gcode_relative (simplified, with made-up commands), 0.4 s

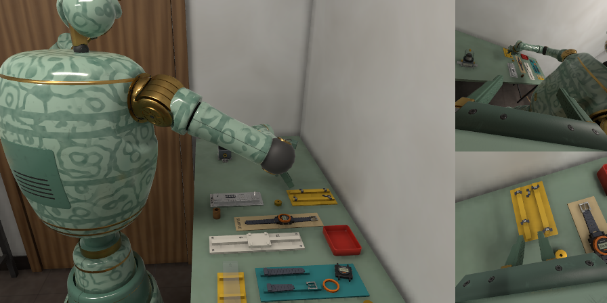R 449 -472 862, 24 -47 -85, -89 -45 0, 27. L 350 212 1220, -12 -95 -30, -92 -1 39, 110. Base. Camera -622 -736 1499, 82 38 -43, 43 -90 0

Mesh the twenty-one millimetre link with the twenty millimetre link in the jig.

T1 G91 G1 X52.2 Y-78.9 Z0.5 A-0.5 B-0.2 C-1.0 S27.4
